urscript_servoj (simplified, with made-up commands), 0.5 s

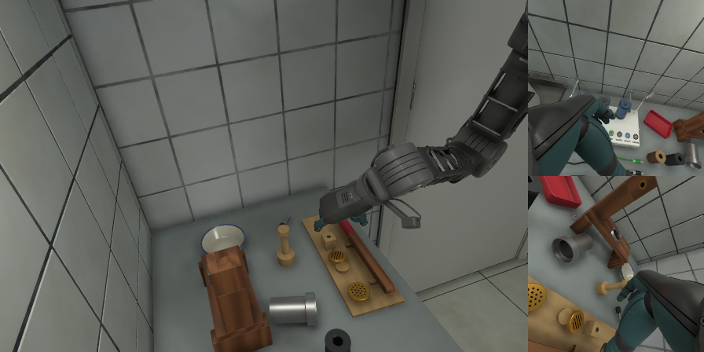R joints 2 14 -19 117 -25 -100 19, 444 -287 137, -22 -43 -87, 95 -30 -9, 59, tips 15 -5 125, 15 94 125, 6 44 74, -10 40 66. L joints 34 50 -13 114 69 -90 71, 526 249 382, -10 -67 -74, -88 -29 38, 96, tips 15 12 123, 21 -106 124, 4 -106 125, -13 -107 122. Torso joints 534. Base. Camera 713 205 648, -19 -81 -55, -95 29 -10
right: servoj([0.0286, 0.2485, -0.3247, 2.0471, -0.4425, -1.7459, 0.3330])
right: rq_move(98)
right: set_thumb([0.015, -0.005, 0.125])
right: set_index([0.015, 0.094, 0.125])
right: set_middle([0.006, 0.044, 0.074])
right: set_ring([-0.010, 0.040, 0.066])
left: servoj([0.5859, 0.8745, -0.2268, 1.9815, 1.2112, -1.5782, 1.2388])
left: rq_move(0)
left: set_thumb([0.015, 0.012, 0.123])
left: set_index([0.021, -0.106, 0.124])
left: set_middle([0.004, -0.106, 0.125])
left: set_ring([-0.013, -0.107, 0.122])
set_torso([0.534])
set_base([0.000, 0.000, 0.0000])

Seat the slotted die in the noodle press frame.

right: servoj([-0.0013, 0.2511, -0.3241, 1.9897, -0.4460, -1.6699, 0.3732])
right: rq_move(150)
right: set_thumb([0.015, 0.007, 0.124])
right: set_index([0.015, 0.081, 0.125])
set_base([0.000, 0.000, -0.0001])
